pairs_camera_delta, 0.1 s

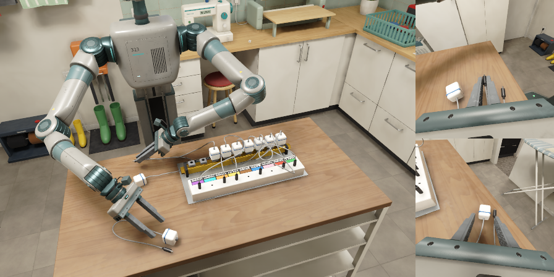R -181 310 1058, 70 68 21, -36 60 -72, 57. L -308 90 1354, -78 54 33, -12 -63 76, 11. Base. Camera 949, -5 -79 -62

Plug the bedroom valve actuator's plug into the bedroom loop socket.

R: position x=+0 y=+0 z=+0 | L: position x=+43 y=-52 z=-25 rotation rx=+8.0 ry=-4.3 rz=-9.0 grip=-11 | base forward=+0 left=+0 turn_left=+0.0
